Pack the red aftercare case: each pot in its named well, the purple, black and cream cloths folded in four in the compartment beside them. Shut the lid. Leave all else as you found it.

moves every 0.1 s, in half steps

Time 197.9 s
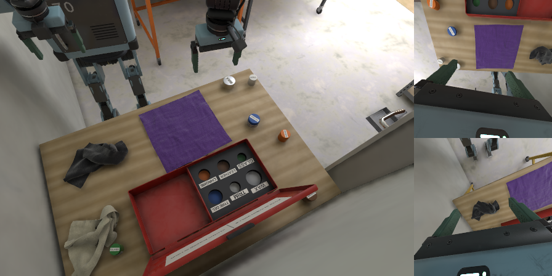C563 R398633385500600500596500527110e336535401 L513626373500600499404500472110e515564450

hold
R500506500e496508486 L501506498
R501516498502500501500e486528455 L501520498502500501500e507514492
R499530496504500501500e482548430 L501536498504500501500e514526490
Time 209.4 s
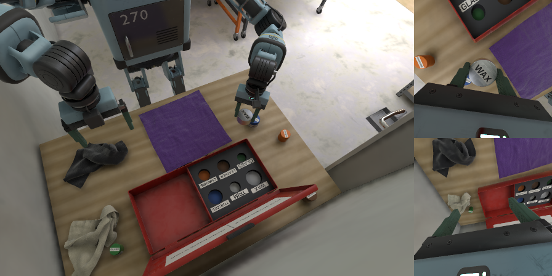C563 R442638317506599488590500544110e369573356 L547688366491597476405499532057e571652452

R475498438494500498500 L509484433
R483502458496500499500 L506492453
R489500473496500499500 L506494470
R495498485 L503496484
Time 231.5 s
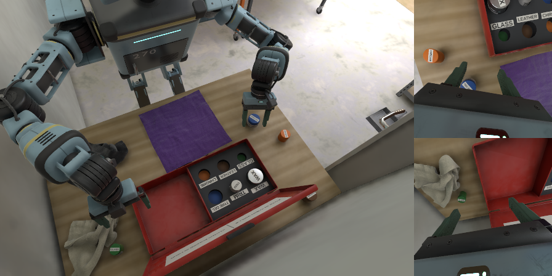C563 R452678276512597477589500545110e384632333 L557692364501591458400500497069e586673452

L524532576
L520534564
L514528545
L509518529
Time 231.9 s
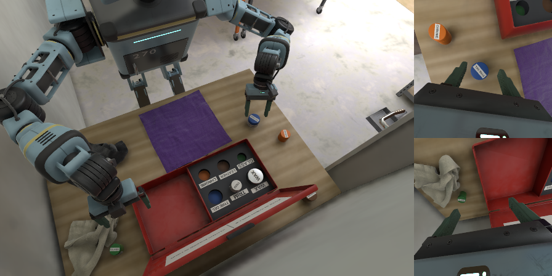C563 R452678276511597477589500545110e384632333 L562698378501590457400500498069e589670470

L505510515
hold
hold
hold
L499508497
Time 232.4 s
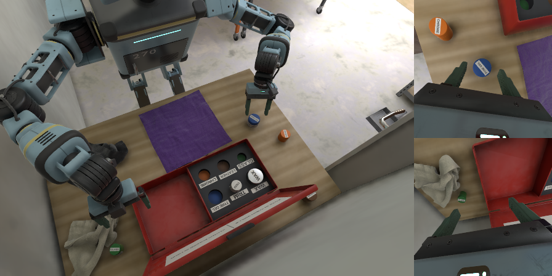C563 R452678276511597477589500545110e384632333 L563700380501591458400500497069e589669473

L499520496
L501528496
L501530496500500500497
L501532496
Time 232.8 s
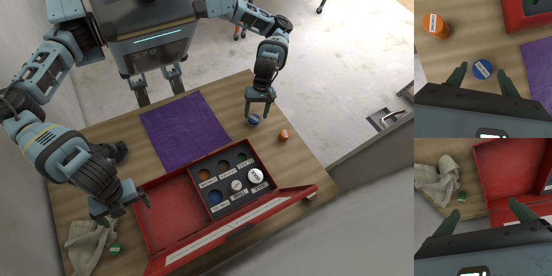C563 R452678276511597477589500545110e384632333 L562705379501591458400500498066e589671473

L502532494
L499528496
L501524498
L501512498
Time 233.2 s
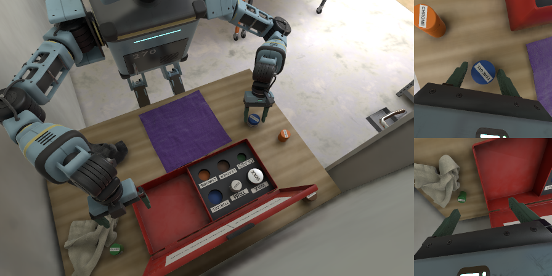C563 R452678276511597477589500545110e384632333 L563711378501591458400500498066e588674473

hold
L500500500
hold
L500500500500500500460
L500500500500500500460
L500500500500500500460
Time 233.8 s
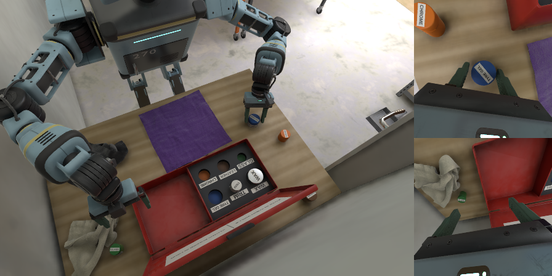C563 R452678276511597477589500545110e384632333 L563712378501591458400500498053e587674473

L500500500500500500460
L500500500500500500490
L500500500500500500490
L500500500500500500490
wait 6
L499488497
L496472494
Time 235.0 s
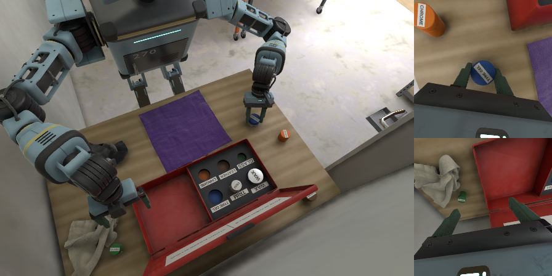C563 R452678276511597477589500545110e384632333 L563711378501591458400500497049e587674473

L493452491
L491436488
L492424482
L485422476
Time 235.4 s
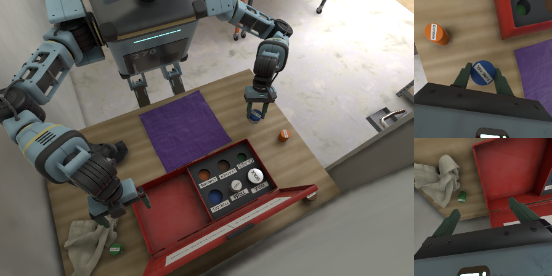C563 R452678276511597477589500545110e384632333 L561698375501591458400500497049e588672466

L477434458
L468450440
L461472425
L457492417
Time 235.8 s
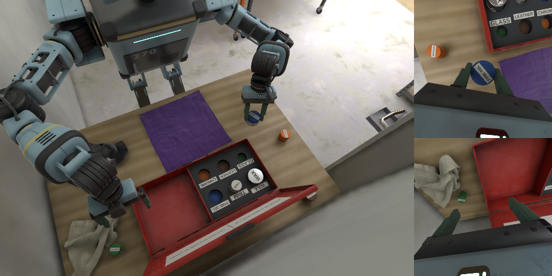C563 R452678276511597477589500545110e384632333 L554687363501591458400500498049e585673447

L456500414
L456500416
L456500416e462492421
L456500416
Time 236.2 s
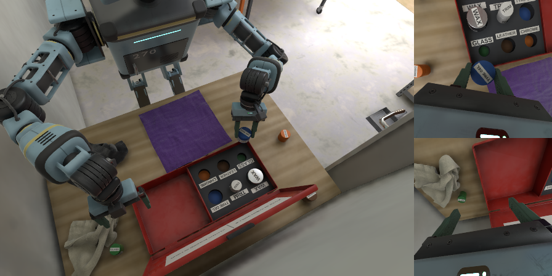C563 R452678276511597477589500545110e384632333 L544687345501591458400500497049e576673428

L456500414
L458500415
L458500415
L456500416498500499500
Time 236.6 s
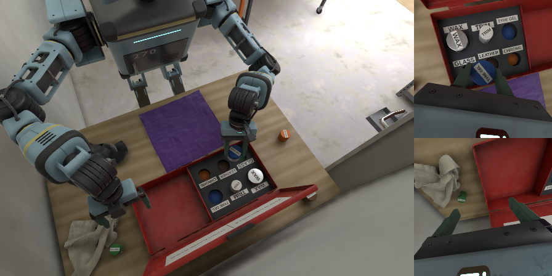C563 R452678276511597477589500545110e384632333 L534687326501591458400500498049e565670412

L456500416
L458500415
L460502420
L466504428
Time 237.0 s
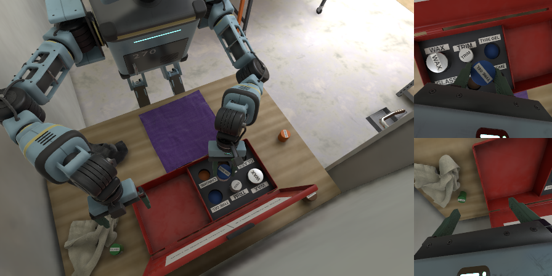C563 R452678276511597477589500545110e384632333 L524687308501591458400500497049e550664399

L475510444
L485514459
L492520469
L495526477
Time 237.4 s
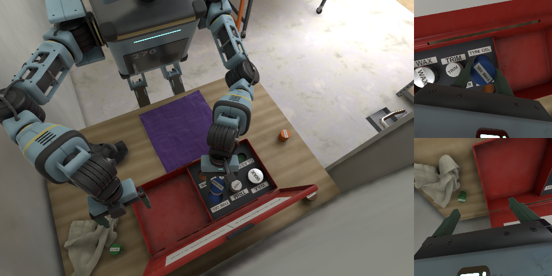C563 R452678276511597477589500545110e384632333 L519690299501591458400500497049e540660393

L498530480
L500530483
L500528487
L501524490
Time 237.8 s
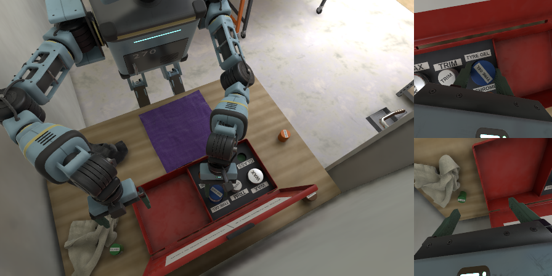C563 R452678276511597477589500545110e384632333 L519696295501591458400500497049e536660392

L502512494
hold
hold
L499500502
hold
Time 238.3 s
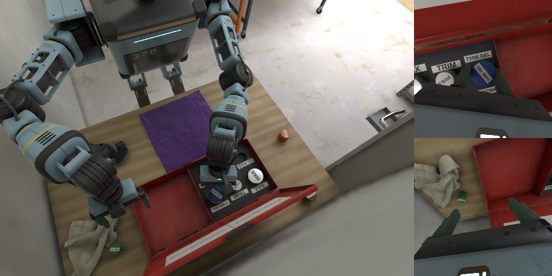C563 R452678276511597477589500545110e384632333 L519698294501591458400500497049e535661392

L500502500
L499506497
L499510497
L500510500
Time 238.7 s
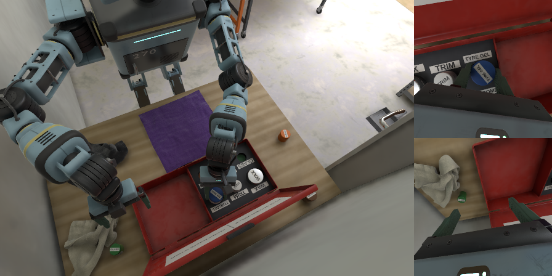C563 R452678276511597477589500545110e384632333 L519699294501591458400500497049e535661392

L500510500
L500510500
L500512500
L500512500
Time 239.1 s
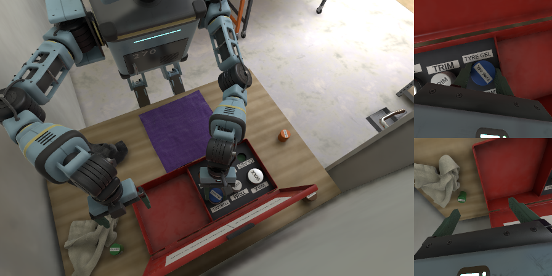C563 R452678276511597477589500545110e384632333 L519702294501591458400500497049e535662392

L500508500
hold
L500500500
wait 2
L500500500500500500510
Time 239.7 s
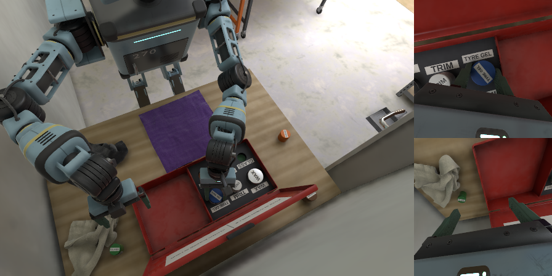C563 R452678276511597477589500545110e384632333 L519703294501591458400500497049e534663392

L500500500500500500509
hold
hold
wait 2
L499488504
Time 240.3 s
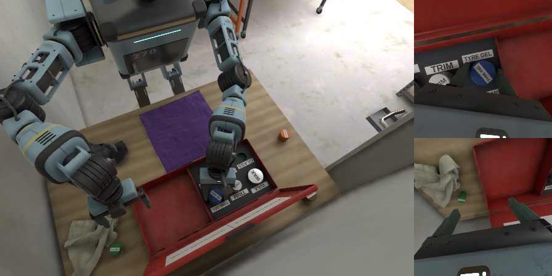C563 R452678276511597477589500545110e384632333 L519703294501591458400500497058e534663392

L499474508
L500460511
L501456515e524484504
L511458523
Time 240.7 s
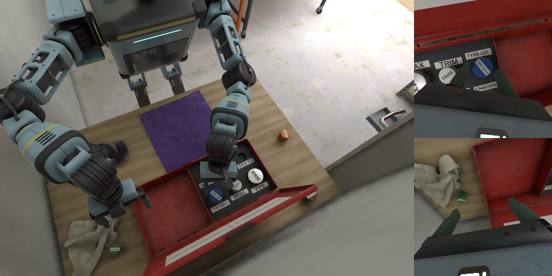C563 R452678276511597477589500545110e384632333 L519694297501591458400500497058e538661393

L525466532502500501500
L543480545504498501500
L558492557504496499500
L569500563504496499500
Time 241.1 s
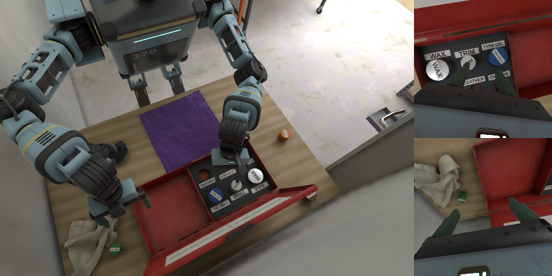C563 R452678276511597477589500545110e384632333 L530690307502591460400500495058e550663398

L572502566506498502500
L574500567506498502500
L572500566504498499503
L572500566504498499500
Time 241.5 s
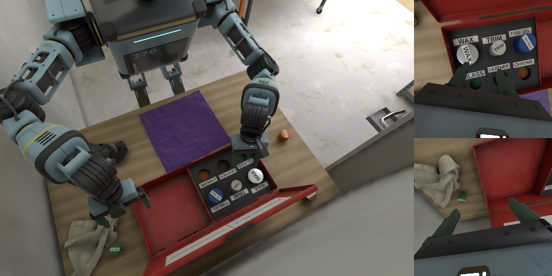C563 R452678276511597477589500545110e384632333 L546690322502593462400500494061e564667410

L570500565506496502500e554504557
L572500566506496502500e551500559
L572500566504498499500e546500561
L573500564504498499500
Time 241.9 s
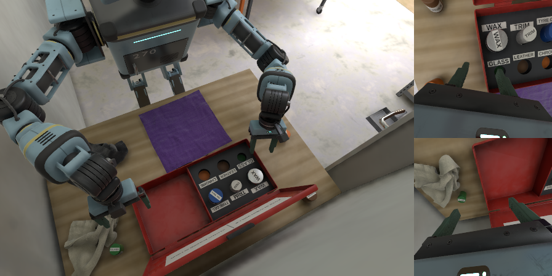C563 R452677276512597477589500545110e384632333 L562690336503594465400500492061e575668423

L572502566506496500500
L572502566506496502500
L572506566504496501500
L573514564
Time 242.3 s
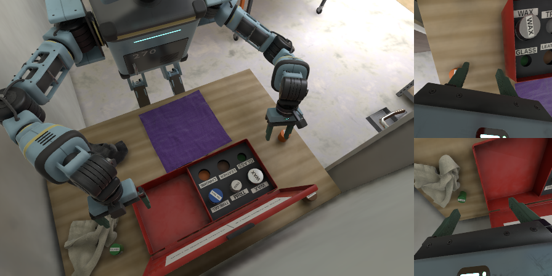C563 R452678276511597477589500545110e384632333 L577691348503595468401500489061e583668437

L568524560503500499500
L560530553
L550532545
L537526532
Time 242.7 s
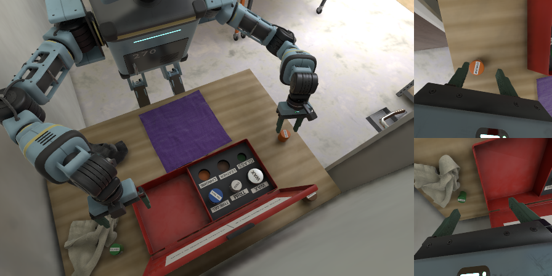C563 R452678276511597477589500545110e384632333 L591698361504595469401500489061e587669450

L524516521
L511508510
hold
hold
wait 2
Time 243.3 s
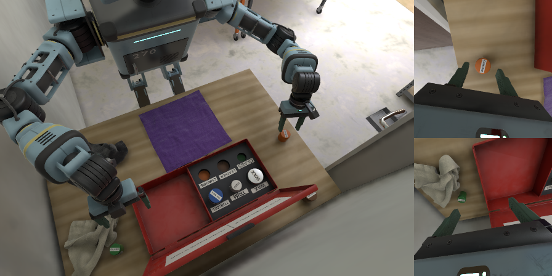C563 R452678276511597477589500545110e384632333 L594699362504595469401500489061e588669453

L501510498
L499520496
L499530496
L501532496500500500497
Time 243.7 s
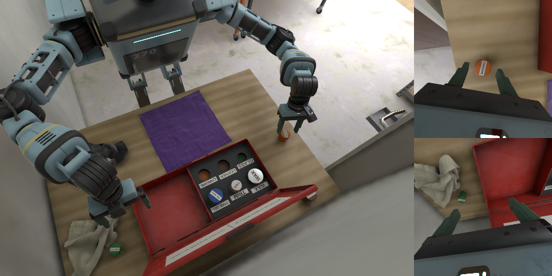C563 R452678276511597477589500545110e384632333 L594704362504595469401500489061e588670453

L501534496
L500532494
L499528496
L499522496
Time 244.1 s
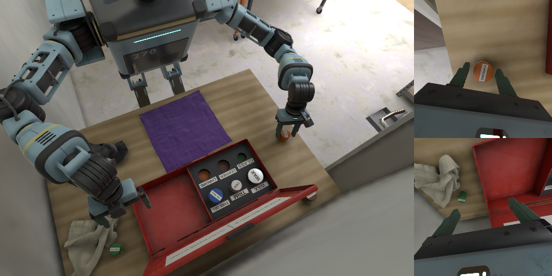C563 R452678276511597477589500545110e384632333 L594710361504595469401500489058e586673453

L499514497
hold
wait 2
L500500500500500500460
L500500500500500500460
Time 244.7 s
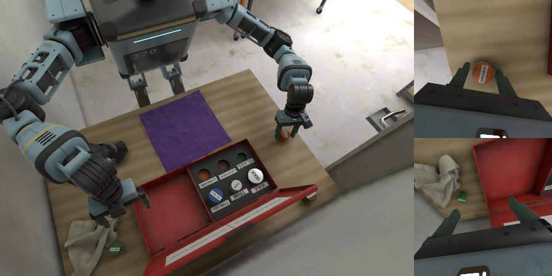C563 R452678276511597477589500545110e384632333 L594711360504595469401500489053e586674453

L500500500500500500460
L500500500500500500460
L500500500500500500490
L500500500500500500490
L500500500500500500490
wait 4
L498486499
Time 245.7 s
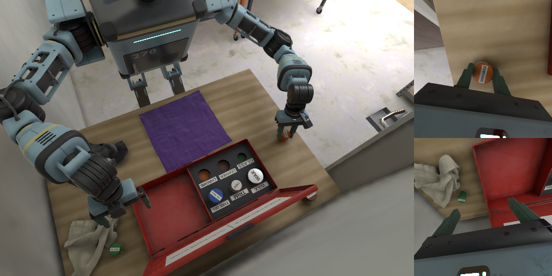C563 R452678276511597477589500545110e384632333 L594711360504595469401500489041e586674453

L496472499e506486496
L493450495e508478490
L488434492e508476484
L482424490
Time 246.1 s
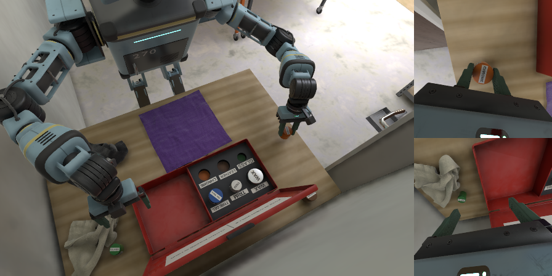C563 R452678276511597477589500545110e384632333 L592702359504595469401500489041e587670451

L475422487
L460432475
L441452464
L424476456500502500500
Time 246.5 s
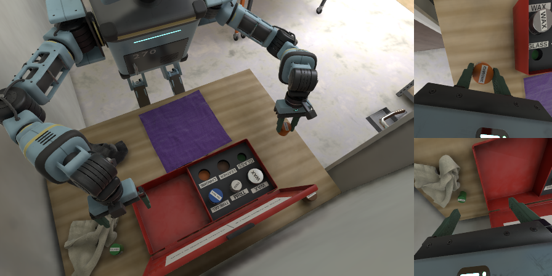C563 R452678276511597477589500545110e384632333 L583687355504595469401500489041e586666442

L419492452500504500500
L417500452
L417500452500502500500
L416500451499504502500
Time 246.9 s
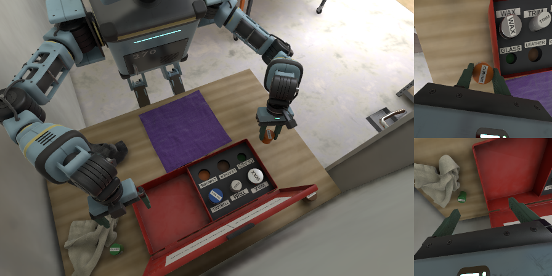C563 R452678276511597477589500545110e384632333 L565686345503595470400500491041e580667429

L417500452
L417500452500504500500e461494442
L416500451
L416498451498502499500
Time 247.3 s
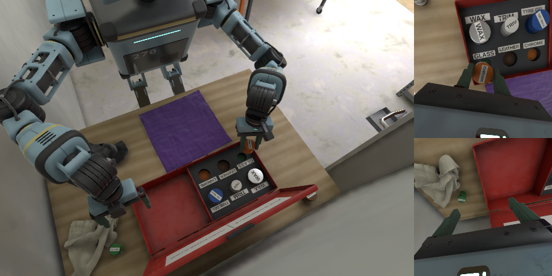C563 R452677276511597477589500545110e384632333 L546686334502595470400500494041e570667416

L416500451498502499500
L416500451500504500500
L417500452500504500500
L421500455
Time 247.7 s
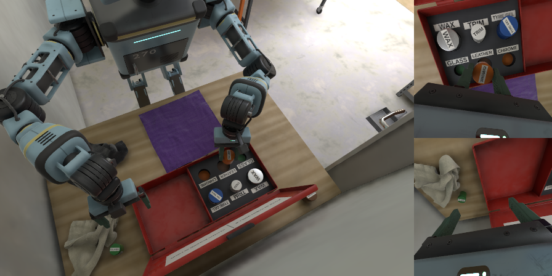C563 R452678276511597477589500545110e384632333 L527687324501595470400500496041e558665404

L428502457497502501500
L444508467
L459514477500502500500
L472520484
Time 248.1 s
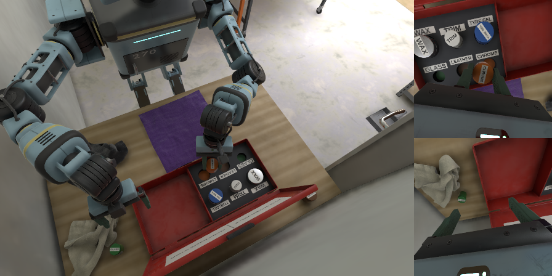C563 R452678276511597477589500545110e384632333 L514688317501595469400500497041e547664397

L479524488
L484528492
L486530493
L489530496
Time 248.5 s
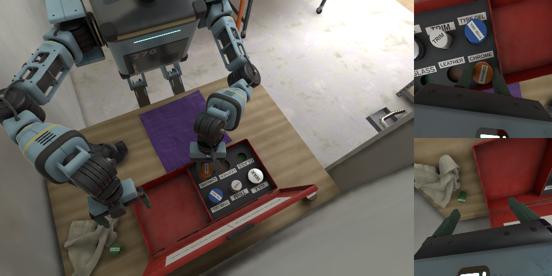C563 R452678276511597477589500545110e384632333 L510694314501595469400500498041e544666396

L491524497e496504501
L494512498
hold
L500502500
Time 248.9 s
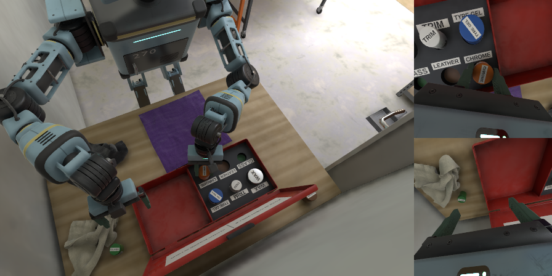C563 R452678276511597477589500545110e384632333 L509698314501595469400500498041e543667397

hold
hold
L500504500
L500508500
L502510501
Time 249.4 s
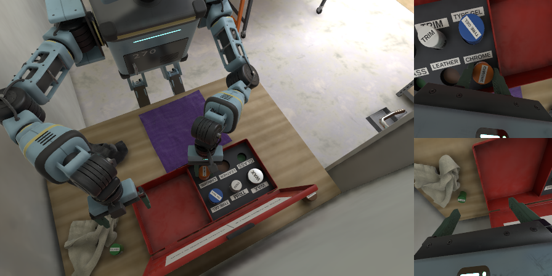C563 R452678276511597477589500545110e384632333 L509699314501595469400500498041e543668397

L502510501
L500512500
L500512500
L500510500
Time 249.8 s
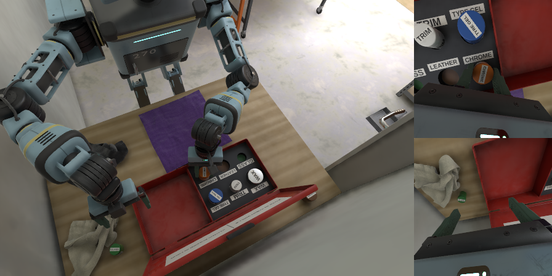C563 R452678276511597477589500545110e384632333 L509701314501595469400500498041e543669397

L502508501
hold
L500502500
hold
hold
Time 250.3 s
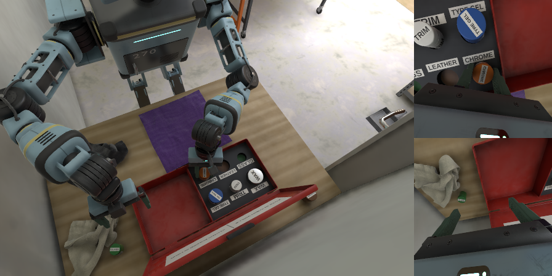C563 R452678276511597477589500545110e384632333 L509703314501595469400500498041e543669398

hold
L500498500500500500510
hold
L500500500
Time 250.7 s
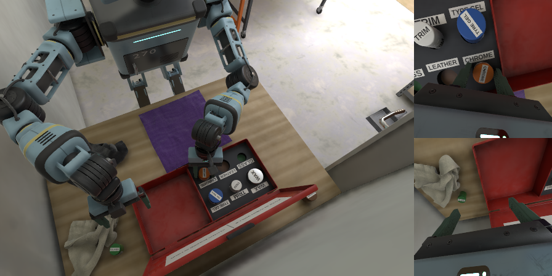C563 R452678276511597477589500545110e384632333 L509703314501595469400500498051e543669398

hold
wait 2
L499486504
L500472506
L501460509
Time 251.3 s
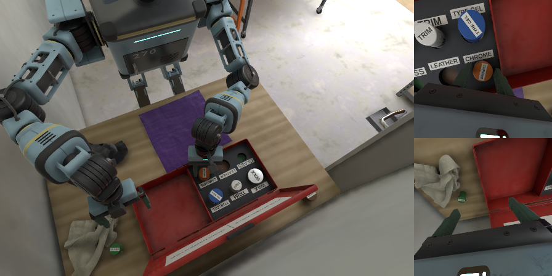C563 R452678276511597477589500545110e384632333 L509700315501595469400500498051e543668397

L503454510
L515452512498498499500
L530460511498494499503
L557478512496490499500
